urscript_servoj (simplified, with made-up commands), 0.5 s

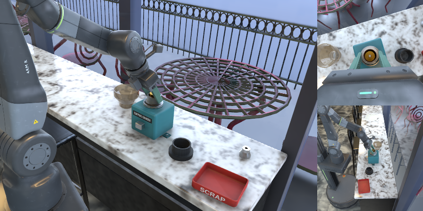R joints -16 8 112 -11 31 20, 478 31 133, 49 4 -87, 8 -100 0, 48. Torso joints 504. Camera -8 -663 574, 52 70 -49, 82 -57 4
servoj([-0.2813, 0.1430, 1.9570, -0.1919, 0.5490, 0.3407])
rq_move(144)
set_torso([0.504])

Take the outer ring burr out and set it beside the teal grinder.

servoj([-0.2848, 0.0781, 1.8727, -0.1588, 0.6971, 0.3020])
rq_move(167)
